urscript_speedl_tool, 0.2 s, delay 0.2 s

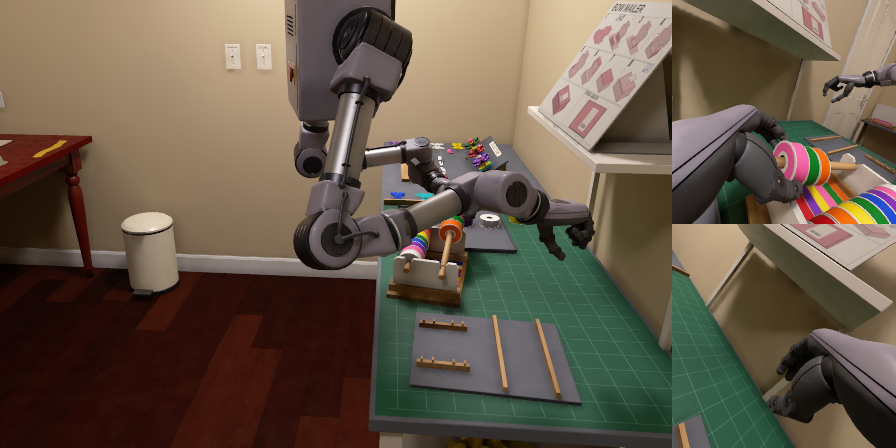R 449 453 997, 42 91 7, 82 -41 40, 30, tips 15 24 124, 22 69 125, 5 69 126, -11 40 66, -27 38 59. L 305 540 1381, -15 56 -81, -91 25 34, 54, tips 14 -13 125, 24 -81 125, 5 -81 125, -12 -42 56, -28 -40 51. Base. Camera 670, 0 38 93, 100 0 0

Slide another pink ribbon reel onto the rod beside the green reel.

speedl(in_tool([0.000, 0.000, 0.000, 0.00, 0.00, 0.00]), a=5) # right
rq_move(177) # right
set_thumb([0.000, 0.000, 0.000]) # right
set_index([0.000, 0.000, 0.000]) # right
set_middle([0.000, 0.000, 0.000]) # right
set_ring([0.000, 0.000, 0.000]) # right
set_little([0.000, 0.000, 0.000]) # right
speedl(in_tool([-0.007, -0.003, -0.009, 0.00, 0.00, 0.00]), a=5) # left
rq_move(104) # left
set_thumb([-0.001, 0.009, 0.000]) # left
set_index([0.001, -0.006, 0.000]) # left
set_middle([0.000, -0.006, 0.001]) # left
set_ring([0.000, 0.000, 0.000]) # left
set_little([0.000, 0.000, 0.000]) # left
set_base([0.000, 0.000, 0.00])
